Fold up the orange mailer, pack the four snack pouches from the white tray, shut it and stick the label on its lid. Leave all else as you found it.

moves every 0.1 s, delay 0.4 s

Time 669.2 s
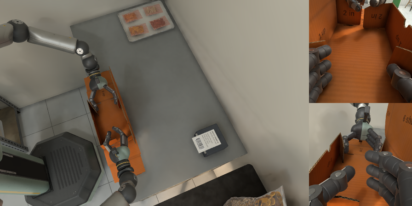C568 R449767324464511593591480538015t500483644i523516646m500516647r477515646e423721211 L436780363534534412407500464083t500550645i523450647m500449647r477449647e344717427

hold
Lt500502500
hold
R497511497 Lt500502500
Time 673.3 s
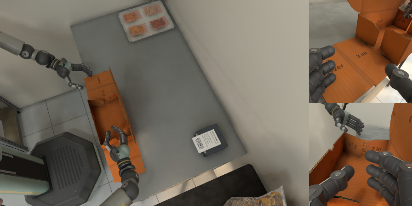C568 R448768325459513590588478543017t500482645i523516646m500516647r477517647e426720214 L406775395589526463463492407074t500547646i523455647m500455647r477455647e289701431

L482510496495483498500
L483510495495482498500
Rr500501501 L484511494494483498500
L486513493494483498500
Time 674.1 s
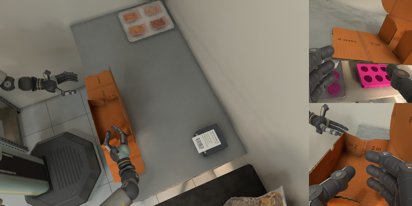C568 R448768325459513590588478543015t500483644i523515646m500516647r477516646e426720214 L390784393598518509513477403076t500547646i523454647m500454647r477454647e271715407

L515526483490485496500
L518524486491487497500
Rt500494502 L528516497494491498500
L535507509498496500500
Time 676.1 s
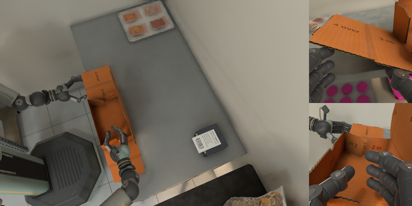C568 R448768324459513590588478543016t500483645i523515646m500516647r477515646e426720214 L407782388592519535530525408075t500546645i523454647m500454647r477454647e280734388

L515489500512512504500
L516490499511513504500
L518491499511514503500
L519491499511514502500t500499501
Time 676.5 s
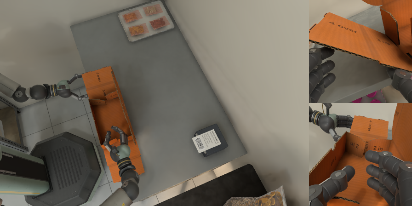C568 R448768325459513590588478543016t500483645i523516646m500516647r477516647e426720214 L412777388595521524512545412077t500549645i523454647m500454647r477454647e282730399

L520491498511514502500
L519492497510514502500i500499500m500499500r500499500
Rt500494502r500499500 L518493497510514502500
L517493497511513501500
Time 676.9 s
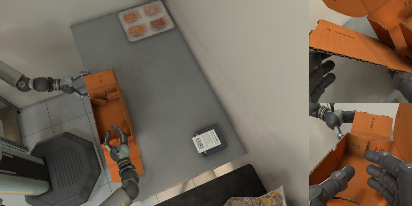C568 R448768325459513590588478543016t500483645i523515646m500516647r477517647e426720214 L418772388597523508492561421078t500550645i523454647m500454647r477454647e286725410

L517494496512513500500
Rt500495501 L517496495512513500500
L517497494512513500500t500500499
L517496494513514499500
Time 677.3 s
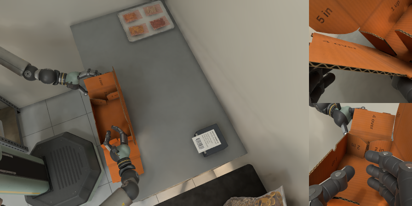C568 R448768325459513590588478543016t500482645i523515646m500516647r477516647e426720214 L426769386596525492475572436078t500549645i523454647m500453647r477454647e293720420

L515496493513513499500i500499499
L513498492513513499500
Rt500496501 L510499490513512499500
L508499491513511499500
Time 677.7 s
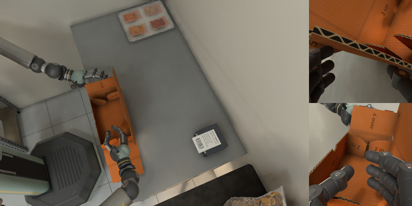C568 R448768325459513590588478543017t500482645i523515646m500516647r477516647e426720214 L433767384594528478465583456078t500549645i523453647m500453647r477454647e299717425

Rt500496500r500499499 L505500494508507500500
L502500497503503500500
Rt500497500 Lt500500501
Li500501501
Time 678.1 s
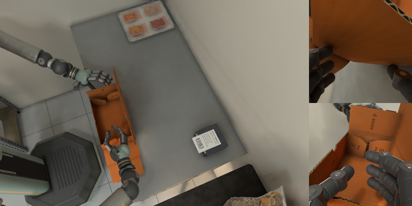C568 R448768325459513590588478543017t500482645i523515646m500516647r477516647e426720214 L438766380589531467461590480078t500549645i523452646m500453647r477454647e306716428

L501501498501500500500t500501501i500500501m500499500r500498500
L502501495507503498500
L502501493513506495500t500501500
Rr500500501 L502501492516507494500
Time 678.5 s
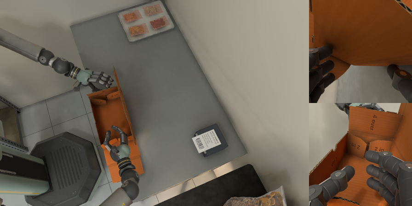C568 R448768325459513590588478543016t500482645i523516646m500516647r477516646e426720214 L438766379588533465461591487078t500549645i523452646m500453647r477454647e308715429

L501502492517507494500
L501502491517507494500i500502501
L501502491517507494500i500503501
Rr500498500 L502501491517507494500i500504500
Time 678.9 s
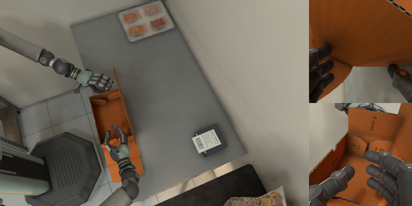C568 R448768325459513590588478543016t500482645i523516646m500516647r477516646e426720214 L439766377587533464465594501079t500550645i523451647m500453647r477452647e309716429

L502502491518507495500t500499500i500502500m500501500r500501500
L502503492518506496500t500495500i500504500m500504500r500505500e508498503
Rr500497499 L502504492517505498500i500504500e508499503
L502505493518503502500i500499500e509502500
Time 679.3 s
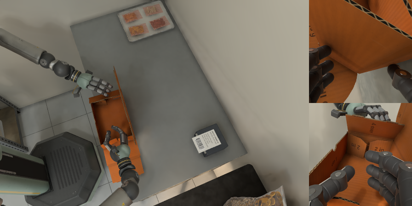C568 R448768325459513590588478543016t500482645i523516646m500516647r477517647e426720214 L439766374587534464475593528079t500550645i523450647m500453647r477452647e310716429

Rt500493501i500502501m500502500r500499499 L502507493518502505500t500495500i500502500
R495514498t500489501i500506500m500505499r500504499 L503508494517501506500i500503500
R495512498t500488501m500505500r500505500 L503507495514500505500i500505500m500502500r500502500
R495509497t500488501i500504500r500505500 L502505496511499504500t500496500i500506500m500503500r500503500
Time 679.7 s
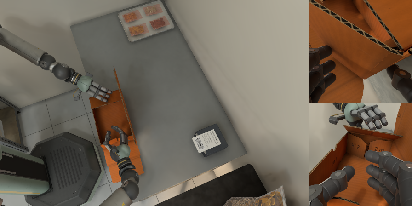C568 R448768325459513590588478543016t500482645i523516646m500516647r477517647e426720214 L439768371586539466483583553075t500548645i523451647m500456647r477456647e313716430

R495507497t500488501r500505500 L501504498507499502500t500496500m500504500
R495504497 L500503499505500502500t500495500i500505500m500504500r500503500
R495503497r500503500 L500503499505500502500t500495500i500505500r500503500
R496503497r500502500 L500503499505499502500i500506500m500503500r500503500
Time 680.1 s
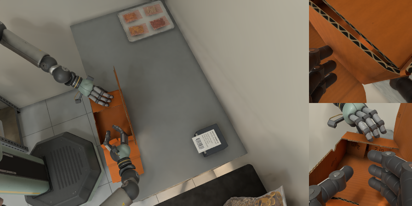C568 R448768325459513590588478543023t500480645i523520646m500520646r477519646e426720214 L440770369582552476478567571070t500545645i523453647m500457647r477457647e317718429

Rt500497500r500502500 L500503499505499502500t500496500i500507500m500503500r500503500
Rt500506498i500498499m500498499r500498499 L500503499505500502500t500496500i500507500m500503500r500503500
Rt500512497i500495499m500495499r500495499 L500504499505500501500t500495500i500507500m500503500r500503500
Rt500517495i500492498m500492498r500491499 L500504499505499501500i500507500m500503499r500503499
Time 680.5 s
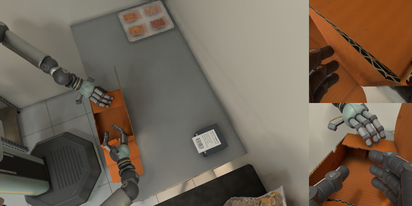C568 R448767325459511591588478542030t500474645i523521646m500521647r477523646e426720213 L441772369580556481476560576064t500542645i523455646m500461647r477460647e319719428

Rm500494498r500493499 L500504500505499502500
Rt500507498i500498499m500498499 L501504500505500502500t500495500i500507500m500503500r500503500
Rt500499500i500502500m500502500r500499500 L501504500505500502500
Rt500495502i500504501m500504501r500501501 L500504500504499502500t500495499i500506500m500502500r500502500
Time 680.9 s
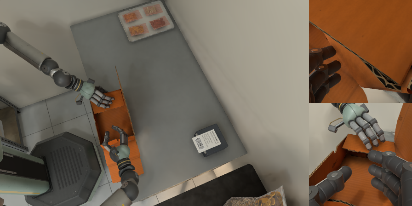C568 R448767324459510591588478542021t500480644i523519646m500518646r477522646e425720213 L441773369579559485475554580059t500540645i523457646m500464647r477463647e321720428

Rt500493502i500504501m500504501r500502501 L500504500504499501500
Rt500493503i500503501m500504501r500502501 L500503500504500501500t500495499i500506500m500502500r500502500
Rt500494502i500503501r500502501 L500503501504500501500t500494499i500507500m500503500r500503500
Rt500495502 L500502501503499501500t500494500m500503500r500503500
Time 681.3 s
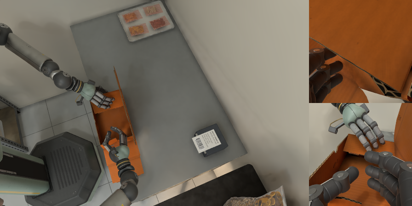C568 R447767324460510591588478542010t500488641i523515645m500515645r477517645e425721213 L441774369577562490473547584053t500538645i523460647m500467647r477466647e323721427

Rt500495501r500502500 L500502501503499501500t500493499i500507499m500504499r500504499
Rm500501500 L500502501504499501500t500492499i500508499m500504499r500504499
Rt500496501i500501500 L500502501504499500500t500491499i500509499m500504500r500504500
L500501500503500500500t500491499i500509499m500504500r500504500
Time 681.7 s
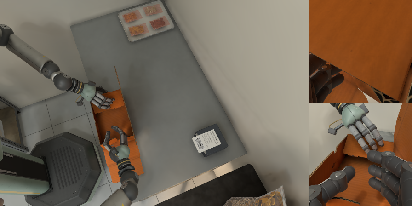C568 R448767324460510591588478542018t500483643i523519646m500519646r477519646e425721213 L441775369576564493473542587048t500535644i523463647m500469646r477469646e324722426

L500501500504500501500t500491498i500510499m500504500r500504500
L500501500504500501500t500490498i500510499m500505500r500505500
L500501500504500501500t500489497i500510498m500505499r500505499
Rm500501500 L500501500503500501500t500488497i500510499m500506499r500505499
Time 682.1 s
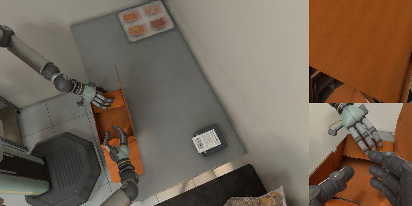C568 R448767325460510591588478542021t500481644i523520646m500520646r477520646e425721213 L441775370576565497471537589040t500531644i523466646m500473646r477473646e325723425

L500501500503500500500t500487497i500509499m500506499r500505499
L499501499503500500500t500487497i500508499m500506499r500504499
L499500499504500500500t500486497i500508499m500507499r500505500
L500499499503500501500t500486496i500508498m500508498r500505499
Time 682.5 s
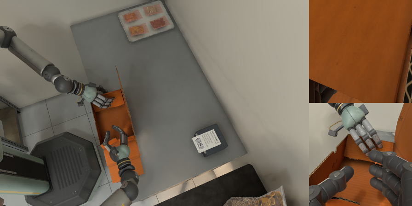C568 R448767325460510591588478542021t500481644i523520646m500520646r477521646e425721213 L441776371575567501471531590032t500527644i523471646m500477646r477478645e326724424

L500499498503500501500t500486496i500508499m500508498r500505500
L500499498503500500500t500485495i500507498m500509497r500505499
L500500498503500500500t500485495i500506499m500509498r500506499
L500499499503500500500t500484494m500509497r500507498
